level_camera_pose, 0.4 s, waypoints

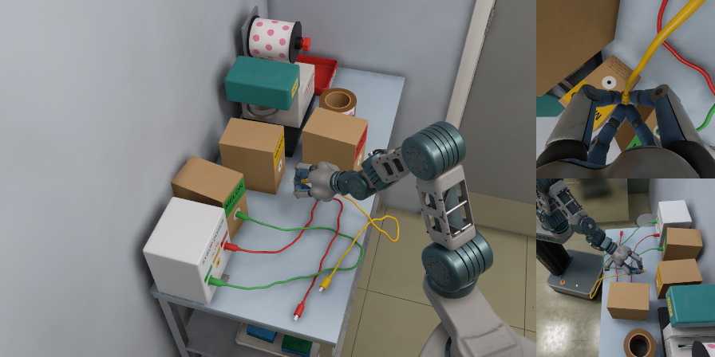R 28 1199 1037, -61 57 55, -62 8 -78, 9, tips 0 -20 156, 21 0 157, 0 8 151, -8 0 151. Camera 2089, -4 75 66, 100 5 0
R507800509439557555438508422009t500500500i500500500m500500500r500500500

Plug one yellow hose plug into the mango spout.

R507804523443550566430514430000t500531479i453500462m500468472r531500472
